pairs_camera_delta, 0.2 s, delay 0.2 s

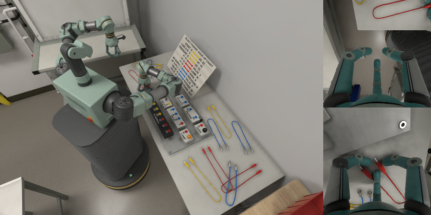R -130 -142 1387, 0 57 82, -92 -33 22, 28, tips 0 -22 132, 19 11 132, -19 11 132. L -347 -397 1299, 0 57 82, 82 47 -32, 29, tips 0 23 147, 19 -11 147, -19 -11 147. Base. Camera 1044, 0 -57 -82

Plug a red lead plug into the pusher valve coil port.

R: position x=+0 y=+3 z=+2 grip=-9 thumb thumb_x=+0 thumb_y=+4 thumb_z=+0 index index_x=-4 index_y=-2 index_z=+0 middle middle_x=+4 middle_y=-2 middle_z=+0 | L: position x=+0 y=+0 z=+0 rotation rx=+0.0 ry=+0.0 rz=+0.0 thumb thumb_x=+0 thumb_y=+0 thumb_z=+0 index index_x=+0 index_y=+0 index_z=+0 middle middle_x=+0 middle_y=+0 middle_z=+0 | base forward=+0 left=+0 turn_left=+0.0
